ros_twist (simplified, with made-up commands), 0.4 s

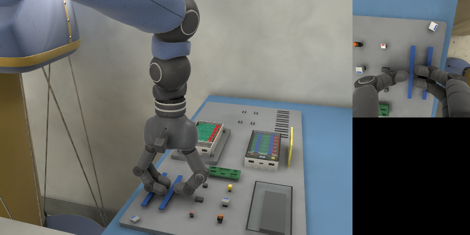R 612 -419 19, 1 0 -100, -99 12 -1, 12, tips 0 -18 158, 15 16 160, -15 16 160. Base. Camera 739 -1048 433, -17 92 -36, 98 18 0

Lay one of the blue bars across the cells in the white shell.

twist: {linear: {x: 0.000, y: 0.000, z: 0.000}, angular: {x: 0.00, y: 0.00, z: 0.00}}
gripper: {position: 0.000}
thumb: {thumb_x: 0.000, thumb_y: 0.008, thumb_z: 0.000}
index: {index_x: 0.000, index_y: -0.011, index_z: -0.001}
middle: {middle_x: 0.000, middle_y: -0.012, middle_z: 0.000}
cmd_vel: {linear: {x: 0.000, y: 0.000}, angular: {z: 0.000}}
